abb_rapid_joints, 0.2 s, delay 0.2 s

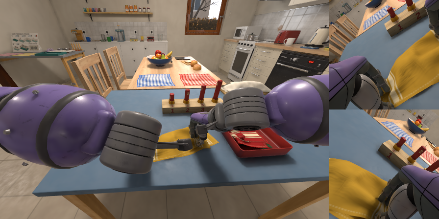R joints 145 55 -106 132 -123 68 -105, 507 -131 16, 1 0 -100, 98 18 1, 21, tips 14 25 125, 21 61 126, 4 61 125, -13 64 121. L joints 135 29 -95 135 58 -102 115, 451 38 16, 2 0 -100, -98 -18 -2, 21, tips 15 -25 125, 21 -62 126, 4 -62 125, -13 -62 121. Torso joints 200. Base. Camera 234 -4 335, 82 -4 -57, -5 -100 0
T_ROB_R: MoveAbsJ [144.5,55.4,-106.0,132.2,-122.7,68.3,-105.1], vmax, fine, tool0;
T_ROB_R: g_MoveTo 20.8;
T_ROB_R: Set_thumb [14.4,25.2,124.6];
T_ROB_R: Set_index [20.9,60.5,125.9];
T_ROB_R: Set_middle [3.8,61.4,125.5];
T_ROB_R: Set_ring [-12.7,64.3,121.2];
T_ROB_L: MoveAbsJ [135.4,28.7,-94.7,135.5,57.9,-102.0,114.7], vmax, fine, tool0;
T_ROB_L: g_MoveTo 21.4;
T_ROB_L: Set_thumb [14.9,-25.2,125.1];
T_ROB_L: Set_index [21.1,-61.6,125.9];
T_ROB_L: Set_middle [4.1,-61.8,125.3];
T_ROB_L: Set_ring [-12.7,-62.1,121.5];
Set_torso [199.9];
Set_base [0.0,0.0,0.0];

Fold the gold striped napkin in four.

T_ROB_R: MoveAbsJ [144.2,55.4,-106.2,132.2,-123.2,68.2,-104.9], vmax, fine, tool0;
T_ROB_R: g_MoveTo 2.6;
T_ROB_R: Set_thumb [14.7,34.5,124.8];
T_ROB_R: Set_index [21.0,49.4,125.3];
T_ROB_R: Set_middle [3.8,52.4,125.5];
T_ROB_R: Set_ring [-12.7,57.8,121.2];
T_ROB_L: MoveAbsJ [135.2,28.7,-95.1,135.4,57.4,-102.0,114.7], vmax, fine, tool0;
T_ROB_L: g_MoveTo 3.1;
T_ROB_L: Set_thumb [14.9,-35.1,124.2];
T_ROB_L: Set_index [21.1,-53.2,125.3];
T_ROB_L: Set_middle [4.1,-53.6,125.3];
T_ROB_L: Set_ring [-12.7,-54.0,121.5];
Set_base [0.3,0.0,0.0];
